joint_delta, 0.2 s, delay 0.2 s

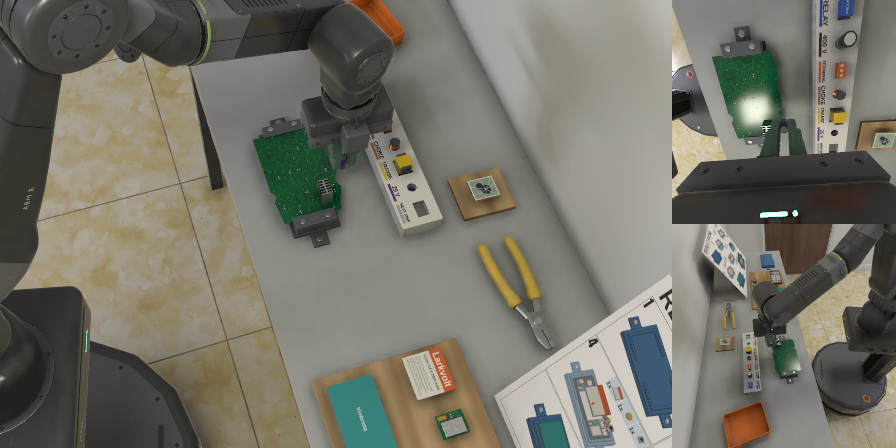R joints -33 41 77 1 63 110, 544 241 78, -2 0 -100, 98 22 -2, 11. Torso joints 376. Camera 446 -437 1091, 7 49 -87, 100 -9 3

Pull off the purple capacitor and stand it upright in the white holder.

R553573376497549448489
